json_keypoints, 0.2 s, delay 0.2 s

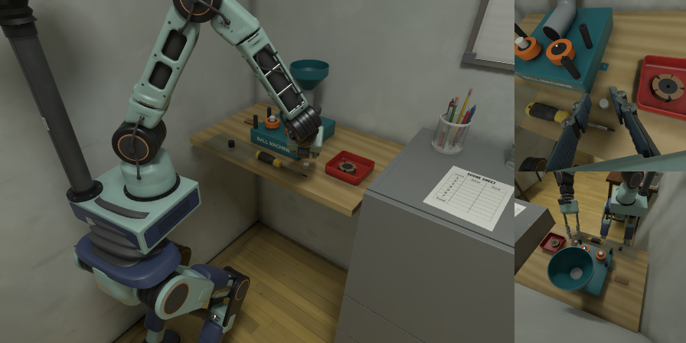R 415 -289 867, 66 21 -72, 30 -95 0, 38. Base. Camera -446 -622 1425, 70 43 -57, 50 -86 -2
{"arm": {"points": [335.1, -313.8, 952.9, 405.8, -261.2, 866.5, 423.4, -316.6, 866.6]}, "base": [0.0, 0.0, 0.000]}

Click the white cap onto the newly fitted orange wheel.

{"arm": {"points": [335.4, -312.6, 944.6, 406.5, -262.6, 857.4, 422.7, -315.3, 857.7]}}
